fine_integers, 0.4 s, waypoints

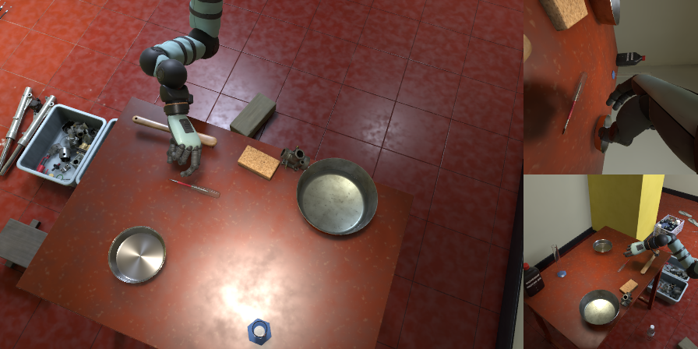R 528 93 107, 70 -19 -69, 33 94 8, 43, tips 14 18 124, 23 76 125, 5 76 125, -11 40 66, -27 38 59. Base. Camera 860 449 1087, -36 -13 -92, -35 94 1
52823,9345,10656,4301,22873,-815,4345,1444,1797,12410,2314,7636,12541,500,7648,12549,-1131,4012,6596,-2707,3773,5920,0,0,0

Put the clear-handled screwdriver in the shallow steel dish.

53029,10805,10079,9219,25015,2749,4329,1450,1775,12410,2287,7647,12539,500,7654,12545,-1146,4010,6605,-2729,3745,5901,14,-23,0
